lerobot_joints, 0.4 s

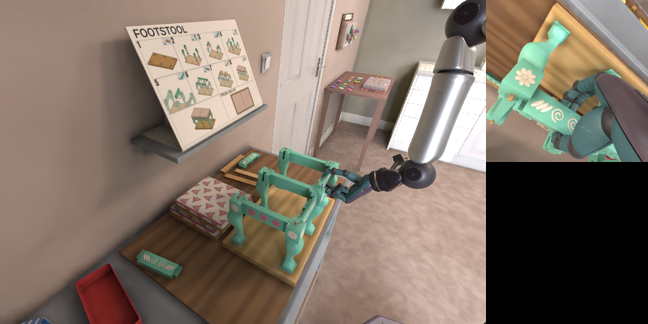R joints 53 68 21 127 -15 -58 151, 474 -181 198, 98 -20 0, 0 -1 -100, 33, tips 15 21 124, 24 70 125, 6 70 125, -10 43 56, -22 42 51. Torso joints 866. Base. Camera 506 487 659, 30 -78 -55, -93 -36 1
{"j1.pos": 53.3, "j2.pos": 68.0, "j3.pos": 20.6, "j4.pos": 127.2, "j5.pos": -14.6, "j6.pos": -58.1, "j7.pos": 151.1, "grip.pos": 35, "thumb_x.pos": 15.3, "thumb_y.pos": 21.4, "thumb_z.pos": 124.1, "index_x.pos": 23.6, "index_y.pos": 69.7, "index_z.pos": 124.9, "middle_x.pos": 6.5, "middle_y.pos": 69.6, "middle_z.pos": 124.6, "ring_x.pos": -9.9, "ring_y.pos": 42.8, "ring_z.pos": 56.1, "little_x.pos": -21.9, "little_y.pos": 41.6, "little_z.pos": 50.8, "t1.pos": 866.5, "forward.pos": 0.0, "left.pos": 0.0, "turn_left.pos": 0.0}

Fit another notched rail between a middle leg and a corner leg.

{"j1.pos": 53.4, "j2.pos": 68.9, "j3.pos": 20.6, "j4.pos": 126.8, "j5.pos": -14.8, "j6.pos": -58.4, "j7.pos": 151.3, "grip.pos": 19, "thumb_x.pos": 16.3, "thumb_y.pos": 38.2, "thumb_z.pos": 120.4, "index_x.pos": 22.7, "index_y.pos": 61.7, "index_z.pos": 123.1, "middle_x.pos": 6.1, "middle_y.pos": 61.5, "middle_z.pos": 122.0, "ring_x.pos": -10.2, "ring_y.pos": 42.2, "ring_z.pos": 56.0, "little_x.pos": -21.3, "little_y.pos": 41.3, "little_z.pos": 51.1, "t1.pos": 866.4, "forward.pos": 0.0, "left.pos": 0.0, "turn_left.pos": 0.0}
